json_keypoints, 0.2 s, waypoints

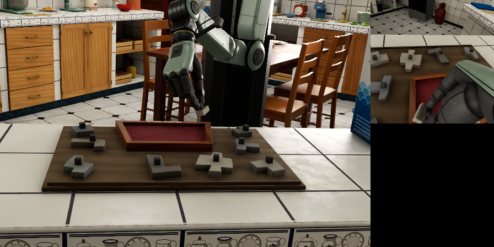R 419 -272 1011, 12 37 -92, 78 -61 -14, 1, tips 19 42 148, 21 69 150, 8 54 76, -13 51 68. Base. Camera 1538 -542 1325, -93 20 -31, 19 98 6
{"arm": {"points": [404.5, -316.9, 1121.0, 411.2, -265.7, 1012.2, 427.4, -278.3, 1009.3], "thumb": [19.5, 41.5, 148.5], "index": [21.5, 69.1, 150.3], "middle": [8.4, 53.6, 76.3], "ring": [-13.5, 50.5, 67.9]}, "base": [0.0, 0.0, 0.000]}

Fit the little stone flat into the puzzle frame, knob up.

{"arm": {"points": [413.6, -300.4, 1127.7, 410.5, -265.4, 1012.6, 428.0, -274.8, 1010.9], "thumb": [20.4, 48.3, 146.6], "index": [22.6, 61.7, 148.0], "middle": [8.3, 53.5, 76.2], "ring": [-13.5, 51.8, 67.1]}, "base": [0.2, 0.0, 0.000]}
